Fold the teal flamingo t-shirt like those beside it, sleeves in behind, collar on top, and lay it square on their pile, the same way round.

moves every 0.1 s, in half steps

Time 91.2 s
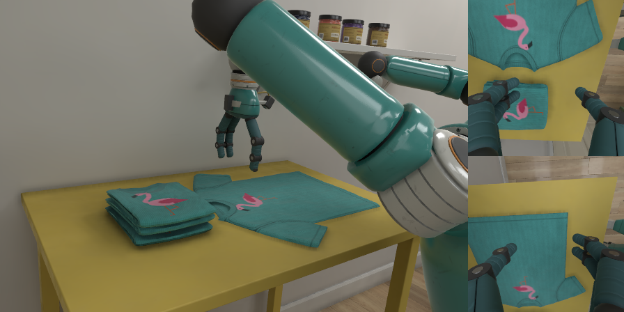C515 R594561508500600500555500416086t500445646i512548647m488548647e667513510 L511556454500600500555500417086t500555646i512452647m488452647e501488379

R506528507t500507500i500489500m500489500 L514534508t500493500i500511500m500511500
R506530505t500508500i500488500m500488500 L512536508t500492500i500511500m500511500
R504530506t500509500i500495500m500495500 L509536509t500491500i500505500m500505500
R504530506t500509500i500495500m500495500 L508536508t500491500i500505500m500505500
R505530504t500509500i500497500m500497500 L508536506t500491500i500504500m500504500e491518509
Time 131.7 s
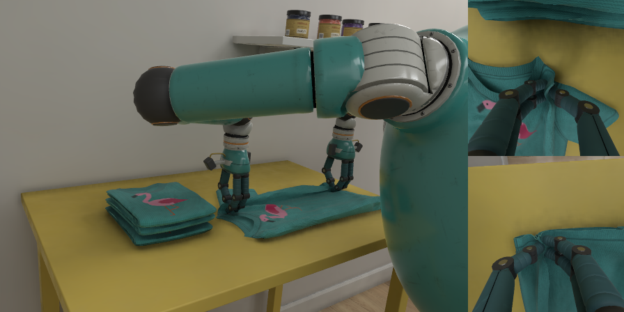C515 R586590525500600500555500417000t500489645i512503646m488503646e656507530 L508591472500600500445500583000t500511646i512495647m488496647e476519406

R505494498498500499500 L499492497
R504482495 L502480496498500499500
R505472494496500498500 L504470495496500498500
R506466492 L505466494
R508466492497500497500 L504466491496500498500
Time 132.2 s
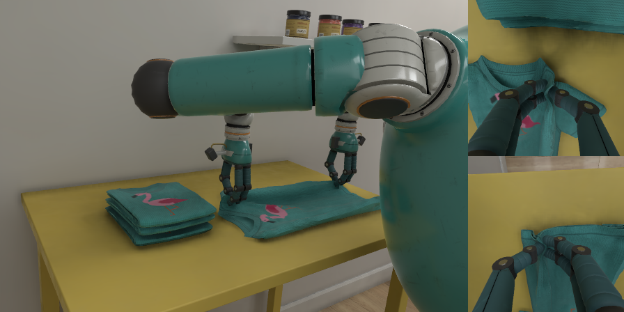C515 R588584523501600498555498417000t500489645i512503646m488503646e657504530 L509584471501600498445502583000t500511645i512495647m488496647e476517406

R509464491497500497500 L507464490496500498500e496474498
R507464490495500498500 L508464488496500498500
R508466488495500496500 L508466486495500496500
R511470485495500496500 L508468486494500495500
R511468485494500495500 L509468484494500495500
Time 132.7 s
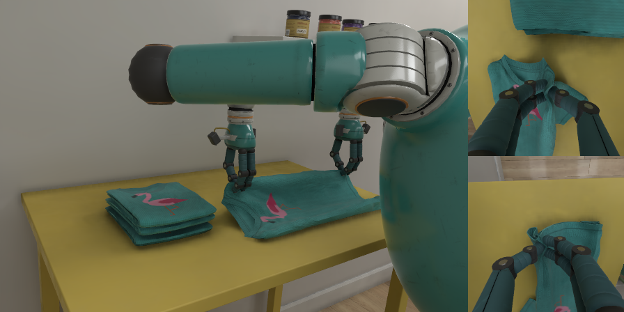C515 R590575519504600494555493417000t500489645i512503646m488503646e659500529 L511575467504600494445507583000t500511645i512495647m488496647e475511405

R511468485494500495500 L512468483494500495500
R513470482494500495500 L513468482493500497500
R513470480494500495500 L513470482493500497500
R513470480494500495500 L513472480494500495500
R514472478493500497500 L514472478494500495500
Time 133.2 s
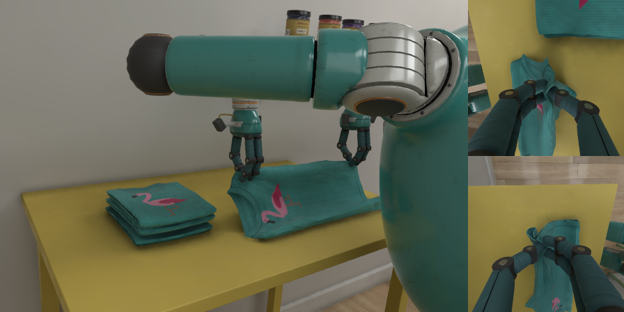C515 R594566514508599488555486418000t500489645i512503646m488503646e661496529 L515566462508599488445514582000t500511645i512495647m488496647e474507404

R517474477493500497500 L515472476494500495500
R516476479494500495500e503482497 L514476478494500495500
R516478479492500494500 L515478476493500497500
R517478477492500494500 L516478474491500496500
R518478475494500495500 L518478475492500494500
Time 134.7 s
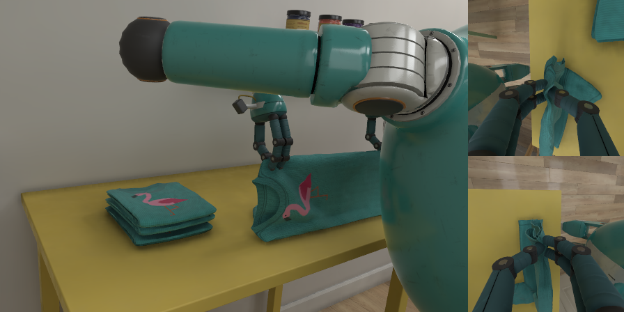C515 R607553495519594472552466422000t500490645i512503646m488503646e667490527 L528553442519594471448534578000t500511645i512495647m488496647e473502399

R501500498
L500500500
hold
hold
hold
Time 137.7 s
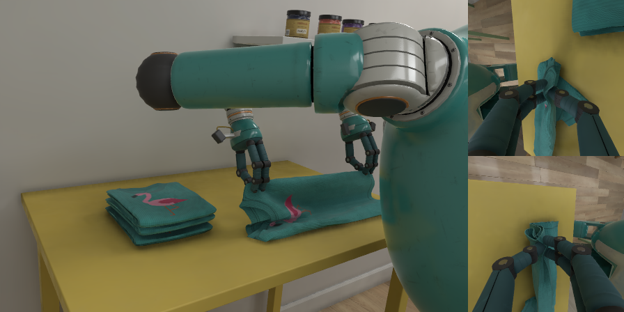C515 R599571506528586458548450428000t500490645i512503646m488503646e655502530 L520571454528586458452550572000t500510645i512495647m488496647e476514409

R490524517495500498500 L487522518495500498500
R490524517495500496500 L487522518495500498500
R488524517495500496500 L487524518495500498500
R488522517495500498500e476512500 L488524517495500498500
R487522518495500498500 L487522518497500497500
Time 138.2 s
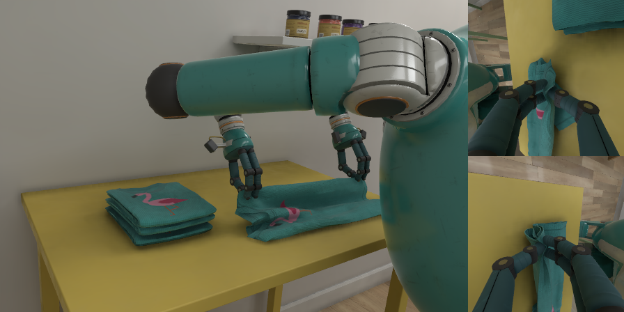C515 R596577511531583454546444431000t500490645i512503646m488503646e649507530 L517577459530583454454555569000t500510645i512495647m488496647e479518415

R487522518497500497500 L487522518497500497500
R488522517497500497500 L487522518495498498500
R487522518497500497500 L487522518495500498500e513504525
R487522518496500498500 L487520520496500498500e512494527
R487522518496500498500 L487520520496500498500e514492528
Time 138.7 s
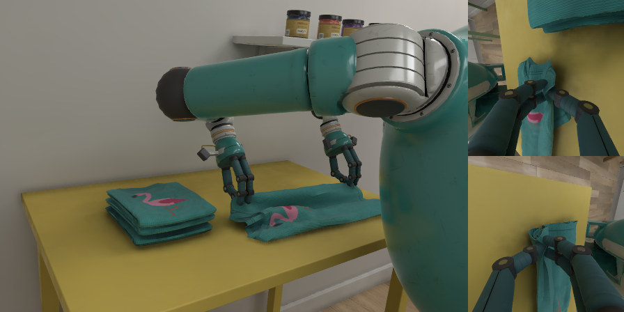C515 R593583515533581451545441433000t500490644i512503646m488503646e643511529 L513583464533581450455559567000t500510645i512495647m488496647e482520421

R487520518497500497500 L488518523e516500527
R487518520497500497500 L486518522497500497500e517508525
R486516522 L486518522
R487516520 L487516520
R487512518 L487512518
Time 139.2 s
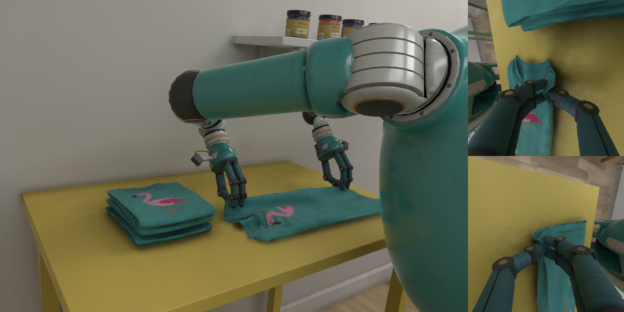C515 R590587521534579449543439434000t500490644i512503646m488503646e636515527 L510587470534579449457561566000t500510645i512495647m488496647e487521428

R488510517 L488510517
R489508515 L490508513
R493504510 L493506510
R498502505
hold
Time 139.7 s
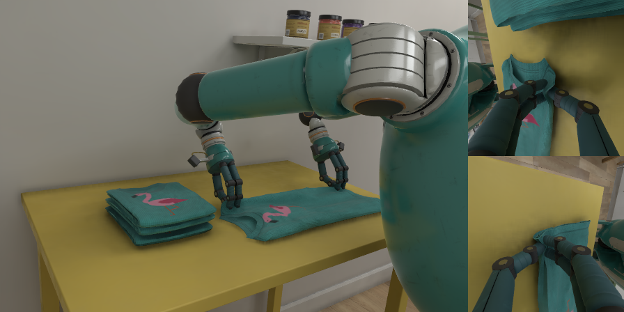C515 R588589523534579449544439434000t500490644i512503646m488503646e632517526 L508589473534579449457561566000t500510645i512495647m488496647e490522431

hold
hold
hold
hold
hold
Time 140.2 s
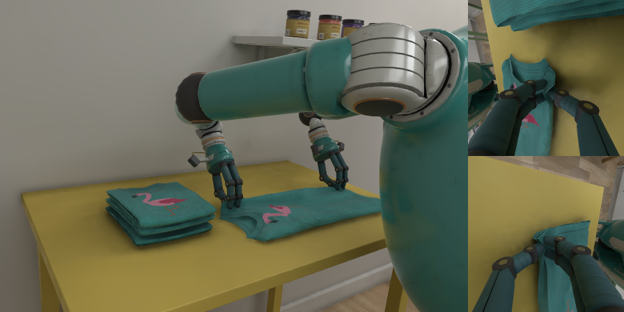C515 R588589524534579449544439434000t500490644i512503646m488503646e632517526 L508589473534579449456561566000t500510645i512495647m488496647e490522431

L497500501
R499500502502500501500t500520489i500486492m500485492 L497500501501500503500t500479488i500516491m500516491
R499500502503500503500t500505496i500501497m500500497 L499498502503500503500t500494496i500501497m500501497
R499498502505500504500t500491500i500516500m500515500 L499498502505500502500t500509500i500487500m500486500
Rt500487501i500519500m500518500 L499498502505500502500t500513501i500484500m500482500
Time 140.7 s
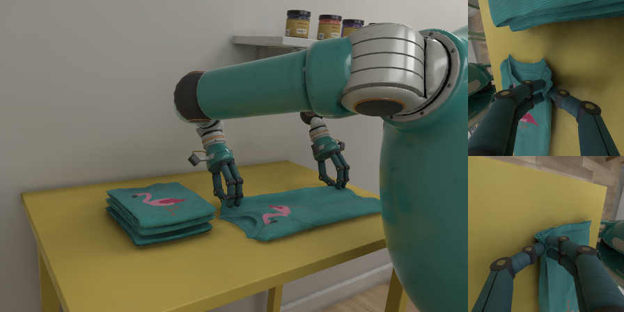C515 R588588524532581451545441432007t500487644i512510645m488510646e633516527 L507588473532581451455559568007t500513644i512489646m488490646e489521430

R497498501504500502500t500485502i500519501m500518501 Lt500515502i500483501m500482501
R497498501504500502500t500492502i500509501m500509501 L499498502504500502500t500508501i500492501m500491501
R499498502505500504500t500496501i500502501 L499498502505500504500t500502500m500497500
R498500505510500507500t500497501m500499500 L498498505510500507500t500501500
R493500510514500508500m500499500 L493498510514500508500i500501500m500501500
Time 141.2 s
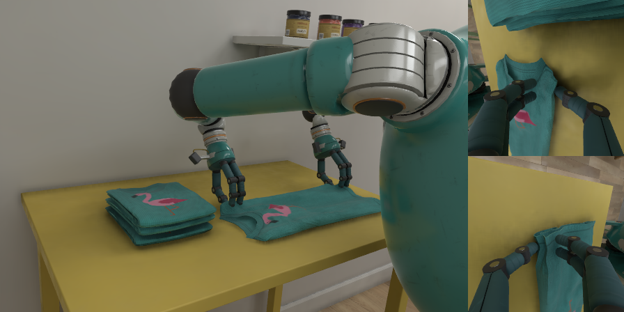C515 R587588525529585457547448429027t500478645i512522647m488523647e636515528 L507588474529585456453552571029t500523645i512477647m488477646e487520428

R491500511517500512500t500497501e515480505 L491498511517500512500
R492500512517500512500t500497501 L492498512517500512500
R492498512517500512500 L492498512517500510500
R493500510515500511500t500500499 L492500512517500510500
R492498512517500512500t500501500 L492498512517500512500
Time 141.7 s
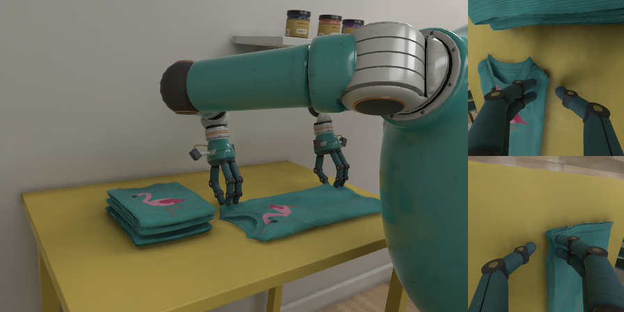C515 R585588528520593470552464422029t500476645i512522647m488522647e640511529 L505588478520593470449536578028t500523645i512478647m488478647e484517424

R492496512517500512500 L492496512517498512500
R495488506515500511500t500501500 L494488508516500509500
R499480502514500508500 L497480503514500508500
R500476500512500508500 L500476500514500508500
R500476500512500508500 L500476500513500510500
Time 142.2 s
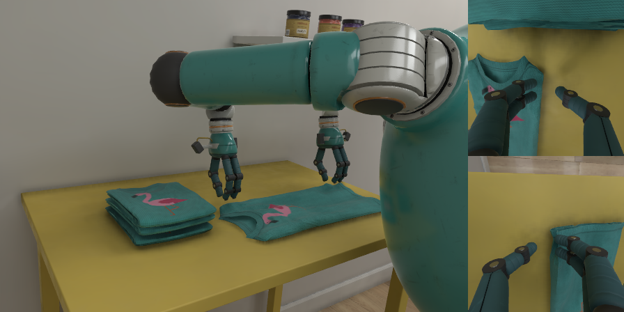C515 R584584530512598483554479418028t500477645i512522647m488522647e646506530 L503584479511598484446520582028t500523645i512478647m488478647e480513418

R500476500513500510500 L500476500511500509500
R499476502511502509500 L500476500512498508500
R497480497508508506500 L509480495508492506500
R495484491505516502500 L514484493505484504500
R494486489504520500500e500484500 L519486491503480503500
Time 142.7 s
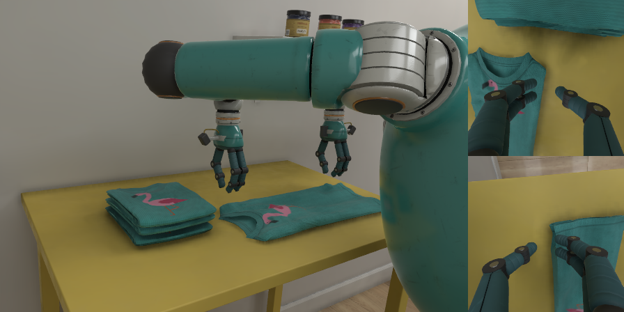C515 R583578529505599491548490413028t500477645i512522647m488522647e651502530 L505578478506599492439510578028t500523645i512478647m488478647e478509414

R494486489504520500500 L519486491501480503500
R496486489504520502500 L519486491502480501500
R496488489504520502500 L519488491504480502500
R493488490504520502500 L520488489503480503500
R494488489504520502500 L518486488501480503500
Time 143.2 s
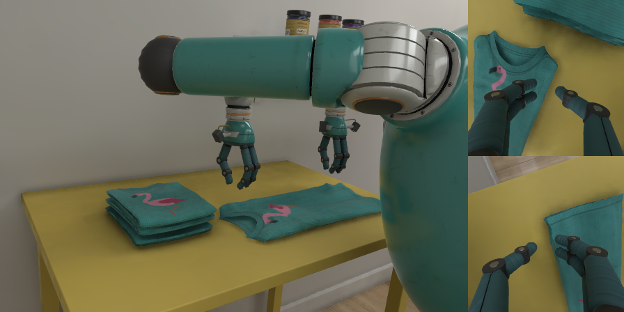C515 R581575526503600494531493405028t500477645i512522647m488522647e651499530 L511575476504600495425507566028t500523645i512478647m488478647e477508412

R494486489504520502500 L517486490501480503500
R494486489504520502500 L519486491503480503500
R493486490504520502500 L519486491503480503500
R496486489504520502500 L519486491503480503500
R496486489504520500500 L520488489503480503500
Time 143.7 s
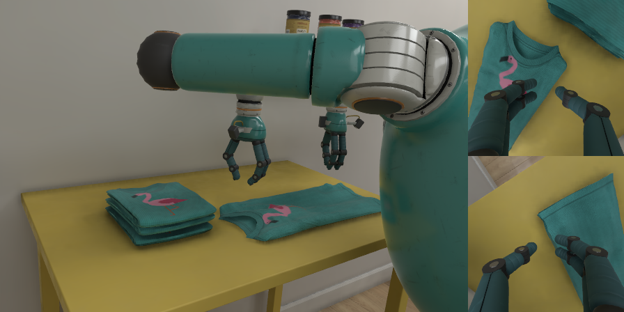C515 R580571523501600497513497401028t500477645i512522647m488522647e651497530 L516571473502600498414502550028t500523645i512478647m488478647e476506411

R496488489504520500500 L520488489501480503500
R493488490502518501500 L517488492502482501500
R495490491502516501500 L516490494502484501500
R496492494502512501500 L511492494501488503500
R498494495502508501500 L508494497501492503500
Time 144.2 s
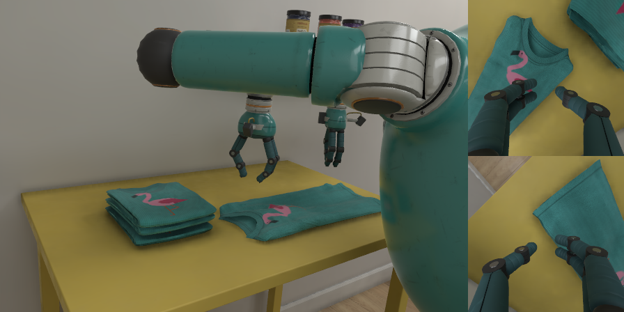C515 R578568521500600500498500400028t500477645i512522647m488522647e650496530 L520568471500600500407500537028t500523645i512478647m488478647e476505411

hold
hold
hold
B498498505
B495491518
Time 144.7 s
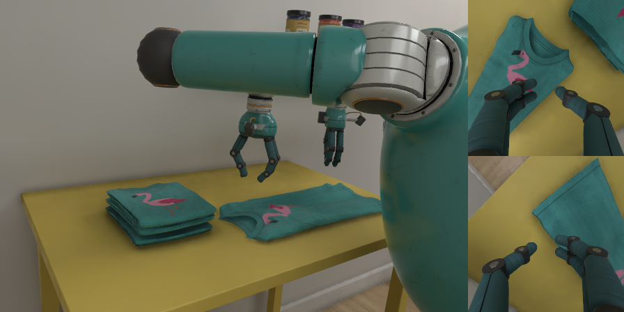C515 R578568521500600500499500400028t500477645i512522647m488522647e650496530 L520568470500600500407500536028t500523645i512478647m488478647e477504411

B492483534
B490478542
B491480539
B494488524
L496502498
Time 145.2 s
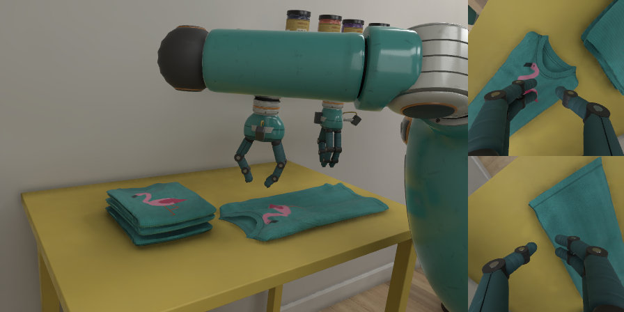C515 R574568518500600500510500401028t500477645i512522647m488522647e644496535 L523568461499600500403499524028t500523645i512478647m488478647e486504396

B500500501
B500500501
B499498504
B498497506
B498496508
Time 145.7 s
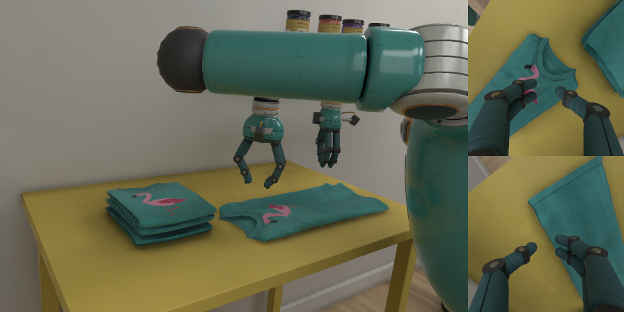C515 R573568517500600500511500401028t500477645i512522647m488522647e643496536 L522568460500600500403500523028t500523645i512478647m488478647e487504394

B498495509
B498494510
B497494512
B496494513
B496493514
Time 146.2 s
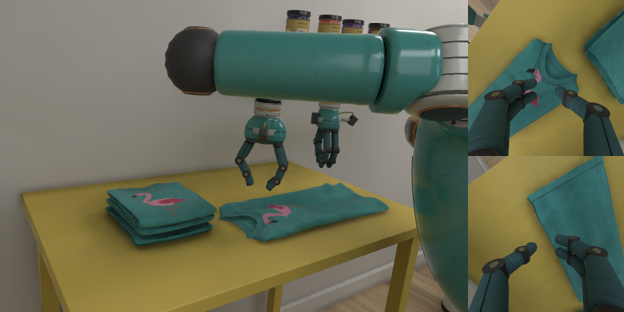C515 R572568516500600500516500401028t500477645i512522647m488522647e641496537 L523568456500600500402500519028t500523645i512478647m488478647e491504390

B496493515
B496492515
B496492516
B496492517
B496491518
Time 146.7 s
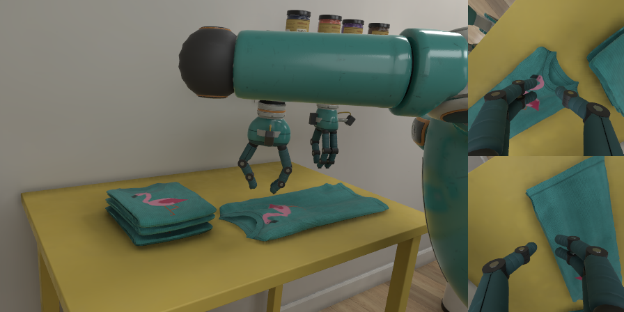C515 R569568514500600500522500402028t500477645i512522647m488522647e638496539 L525568451500600500401500513028t500523645i512478647m488478647e496504383

B496491518
B496491518
B496491518
B495491517
B495491517
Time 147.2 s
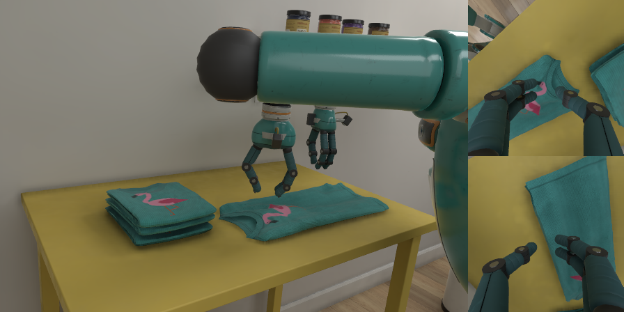C515 R567568512500600500528500404028t500477645i512522647m488522647e634496542 L527568446500600500400500507028t500523645i512478647m488478647e503504377

B496491517
B496492517
B496492516
B496492516
B497493515
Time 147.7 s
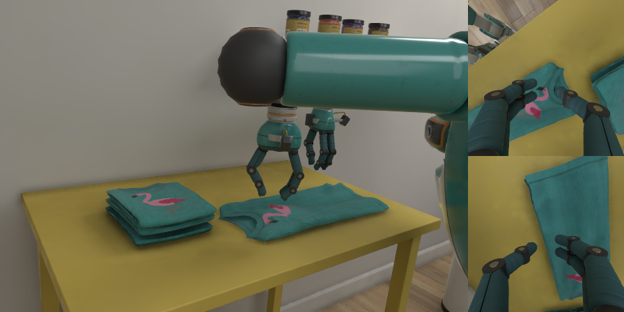C515 R566568510500600500534500406028t500477645i512522647m488522647e630496543 L529568442500600500400500500028t500523645i512478647m488478647e510504371

B497494514
B497494512
B497494511
B497495510
B498496509
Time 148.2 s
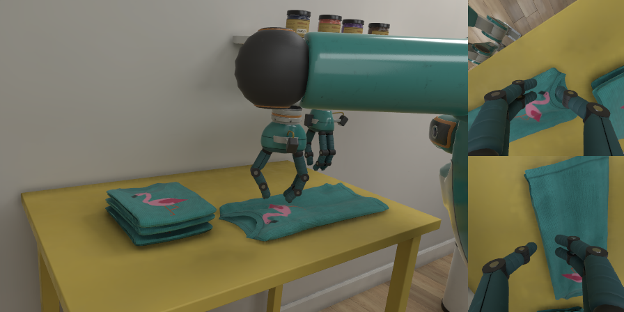C515 R564568508500600500538500407028t500477645i512522647m488522647e627496545 L531568439500600500400500496028t500523645i512478647m488478647e515504367

B498496507
B498497506
B499498504
B500499503
hold
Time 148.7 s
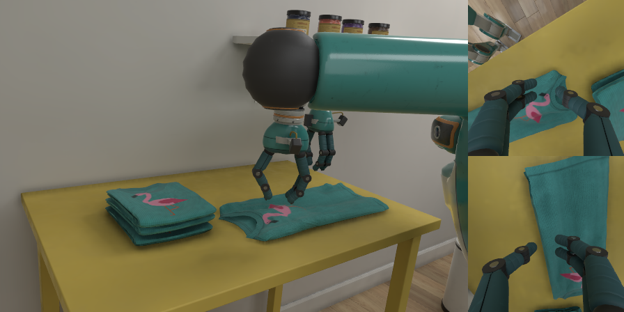C515 R564568507500600500540500408028t500477645i512522647m488522647e626496545 L532568437500600500400500494028t500523645i512478647m488478647e517504365

hold
hold
hold
hold
hold
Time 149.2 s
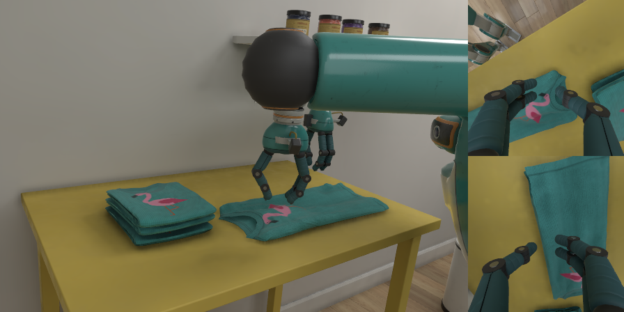C515 R564568507500600500540500408028t500477645i512522647m488522647e626496545 L532568438500600500400500494028t500523645i512478647m488478647e517504365

hold
hold
hold
hold
hold
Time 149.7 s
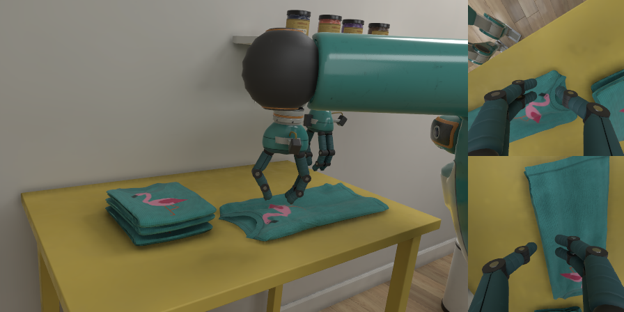C515 R564568507500600500540500408028t500477645i512522647m488522647e626496545 L532568438500600500400500494028t500523645i512478647m488478647e517504365

hold
hold
hold
hold
hold
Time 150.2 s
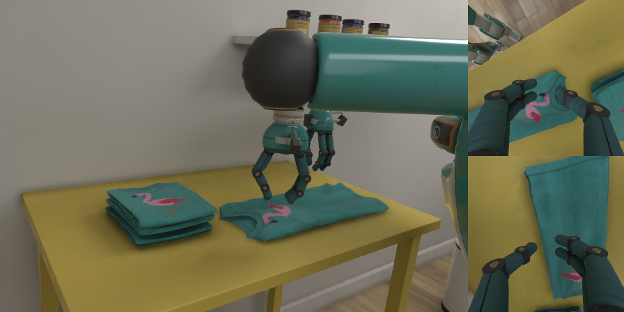C515 R564568507500600500540500408028t500477645i512522647m488522647e626496545 L532568438500600500400500494028t500523645i512478647m488478647e517504365

hold
hold
R498500499500506500500t500497500i500503500m500503500 L505500504500498500500t500503500i500497500m500497500
R496500498501512498500t500488500i500512500m500512500 L511500509500496500500t500511500i500489500m500488500
R493500497499516497500t500485500i500515500m500515500 L518500514502492501500t500514500i500486500m500485500
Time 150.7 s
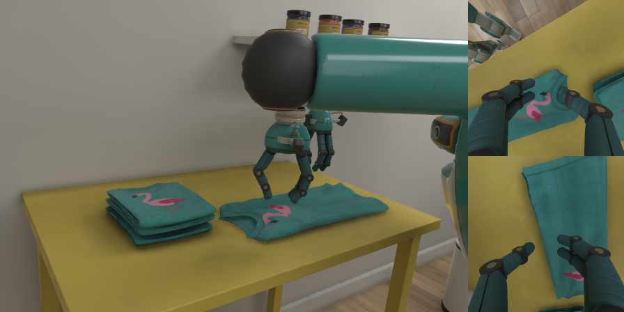C515 R563568507501600500534500406041t500470646i512528647m488528647e625496545 L533568439499600500400499492041t500530646i512472647m488472647e517505366

R489502495499522497500t500489500 L523502517502490501500
R489502495499526497500m500506500 L528502521503488499500m500494500
R487502494502530496500t500498500 L529504524503486499500
R487502494502530496500i500501500 L529504524502486501500
R488504492500530496500 L529506524502486501500
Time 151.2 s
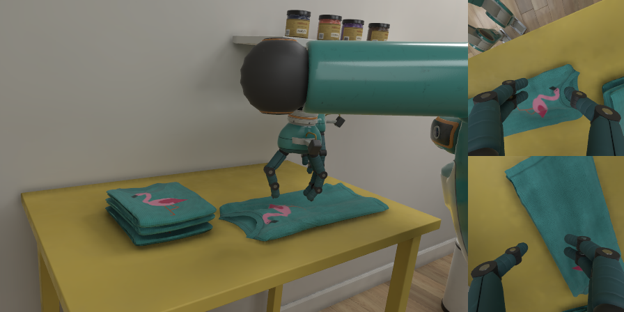C515 R560569506504600500512499401057t500462646i512537647m488537647e621497543 L540569444499600502402499482057t500538645i512464647m488463647e517507372

R488504492499530497500 L529506524503486499500
R488506492499532497500 L531506525503486499500
R487506494500532496500 L529506524502486501500
R488506492500530496500 L527506523502488501500
R488506492501530498500e486498492 L527508523503488499500
